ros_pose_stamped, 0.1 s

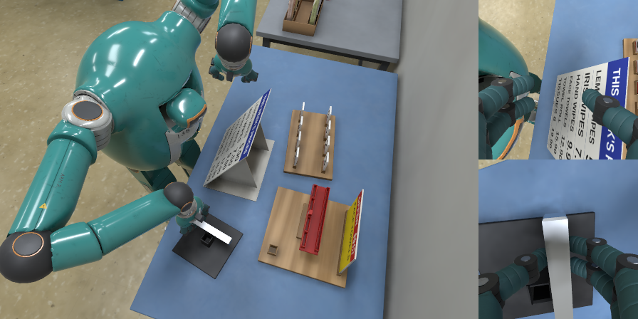R 302 -233 63, -1 14 -99, 7 99 14, 13, tips 0 -15 145, 12 15 146, -12 15 146. L 257 83 365, -28 45 -85, 94 30 -15, 45, tips 0 32 145, 12 -30 146, -12 -30 146. Base. Camera 582 -469 959, -26 46 -85, 87 48 0
right_pose: {position: {x: 0.3023, y: -0.2328, z: 0.0634}, orientation: {x: -0.033, y: -0.997, z: -0.069, w: 0.007}}
right_gripper: {position: 0.0134}
right_thumb: {thumb_x: 0.0000, thumb_y: -0.0155, thumb_z: 0.1447}
right_index: {index_x: 0.0115, index_y: 0.0148, index_z: 0.1462}
right_middle: {middle_x: -0.0115, middle_y: 0.0154, middle_z: 0.1464}
left_pose: {position: {x: 0.2565, y: 0.0832, z: 0.3651}, orientation: {x: -0.583, y: -0.765, z: -0.099, w: 0.256}}
left_gripper: {position: 0.0449}
left_thumb: {thumb_x: 0.0000, thumb_y: 0.0317, thumb_z: 0.1453}
left_index: {index_x: 0.0115, index_y: -0.0303, index_z: 0.1464}
left_middle: {middle_x: -0.0115, middle_y: -0.0303, middle_z: 0.1464}
base: {forward: 0.0000, left: 0.0000, turn_left: 0.000}

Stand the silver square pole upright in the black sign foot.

right_pose: {position: {x: 0.3026, y: -0.2340, z: 0.0810}, orientation: {x: -0.120, y: -0.982, z: -0.144, w: 0.022}}
right_gripper: {position: 0.0004}
right_thumb: {thumb_x: 0.0000, thumb_y: 0.0150, thumb_z: 0.1269}
right_index: {index_x: 0.0115, index_y: -0.0087, index_z: 0.1354}
right_middle: {middle_x: -0.0115, middle_y: -0.0093, middle_z: 0.1347}
left_pose: {position: {x: 0.2564, y: 0.0830, z: 0.3650}, orientation: {x: -0.583, y: -0.764, z: -0.099, w: 0.256}}
left_gripper: {position: 0.0450}
left_thumb: {thumb_x: 0.0000, thumb_y: 0.0320, thumb_z: 0.1454}
left_index: {index_x: 0.0115, index_y: -0.0306, index_z: 0.1464}
left_middle: {middle_x: -0.0115, middle_y: -0.0306, middle_z: 0.1464}
